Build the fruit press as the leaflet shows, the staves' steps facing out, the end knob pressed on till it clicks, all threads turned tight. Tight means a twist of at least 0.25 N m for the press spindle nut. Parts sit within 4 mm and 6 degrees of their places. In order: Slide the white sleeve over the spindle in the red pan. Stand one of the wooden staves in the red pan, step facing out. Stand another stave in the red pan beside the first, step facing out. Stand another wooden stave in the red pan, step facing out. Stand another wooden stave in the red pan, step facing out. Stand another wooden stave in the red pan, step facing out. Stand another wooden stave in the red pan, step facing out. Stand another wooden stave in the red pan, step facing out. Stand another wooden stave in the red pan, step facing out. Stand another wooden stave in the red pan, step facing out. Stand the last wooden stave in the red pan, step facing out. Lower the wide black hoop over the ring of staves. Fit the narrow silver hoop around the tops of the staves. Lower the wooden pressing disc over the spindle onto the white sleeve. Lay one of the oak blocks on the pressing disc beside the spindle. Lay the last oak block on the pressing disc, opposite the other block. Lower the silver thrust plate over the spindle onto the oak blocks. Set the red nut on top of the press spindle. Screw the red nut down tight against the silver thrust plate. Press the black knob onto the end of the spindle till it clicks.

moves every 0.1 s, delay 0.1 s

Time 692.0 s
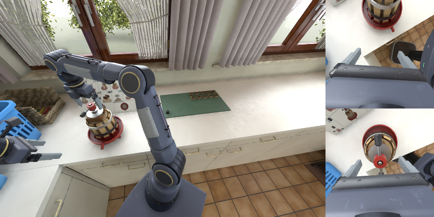C546 R408600351500600500597500477110e482546326 L382613300519591538589500455110e407547210 E441546

R526504515
R539503516
R544500509
R543499495
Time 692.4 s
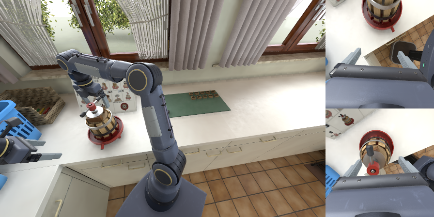C546 R415601355500600500597500477110e490544326 L382613300519591538589500455110e407547210 E441546

R537499480
R523499467
R506499460
R486499462
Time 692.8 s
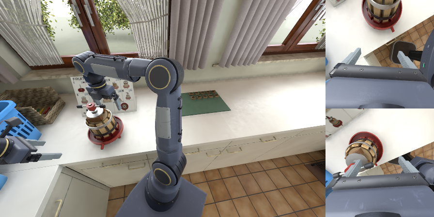C546 R431601350500600500597500476110e504538320 L382613300519591538589500455110e407547210 E441546

R471500472
R462500489
R461500507
R471500525
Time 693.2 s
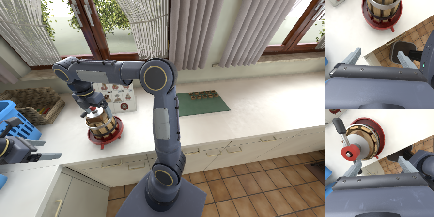C546 R421602339501600500597500476109e497539321 L382613301519591538590500455110e407547210 E441546

R486501537
R507501540
R524500534
R537499517
